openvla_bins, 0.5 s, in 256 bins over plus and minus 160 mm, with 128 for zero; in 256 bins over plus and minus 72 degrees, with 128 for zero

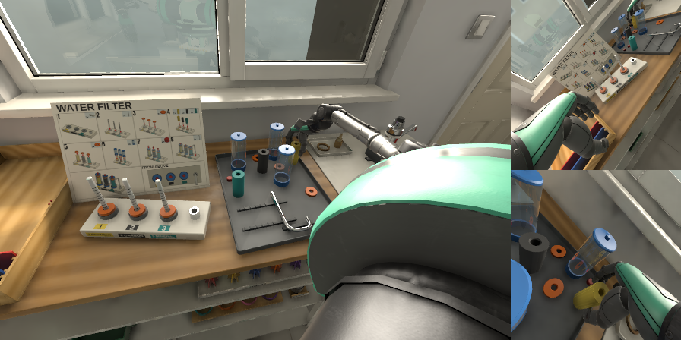R 158 -84 852, -5 76 65, -48 -58 65, 51, tips 15 14 124, 23 80 125, 6 80 125, -10 40 66, -22 39 59. L -453 115 264, -4 77 64, -16 62 -77, 50, tips 15 -14 124, 21 -79 125, 4 -79 125, -12 -80 122, -27 -82 109. Base. Head -45 37. Camera 542, 5 -77 -64

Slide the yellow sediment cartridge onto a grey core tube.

128 128 128 128 128 128 53 128 140 127 128 119 128 128 120 127 128 128 127 128 128 127 128 128 128 128 128 128 133 128 128 128 128 128 128 128 128 128 128 128 128 128 128 128 128 128 128 128 128
